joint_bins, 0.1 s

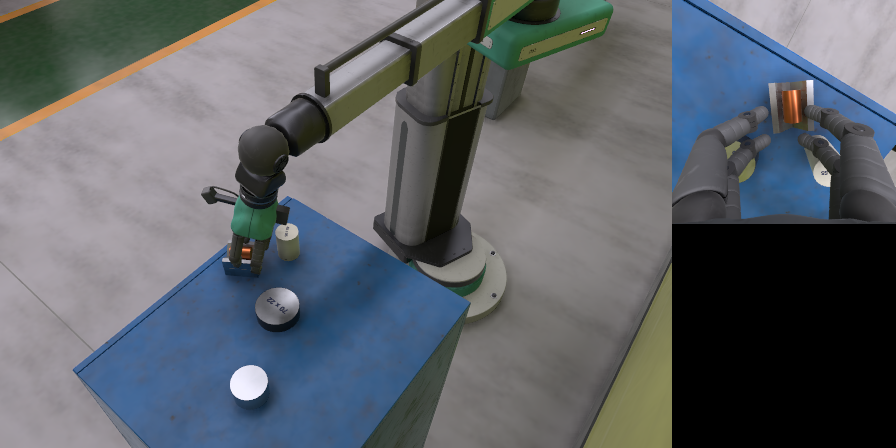R joints 71 204 207 -10 -85 149, 308 -878 56, -13 -14 -98, -77 63 1, 40, tips 19 -25 147, 18 31 148, -18 24 146, -18 -25 146. Torso joints 913. Camera 908 -1061 790, -58 35 -73, 51 86 0

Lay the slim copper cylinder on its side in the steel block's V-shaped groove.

125 125 125 117 133 134 138 128 122 128 128 132 127 128 135 128 128 121 128 128
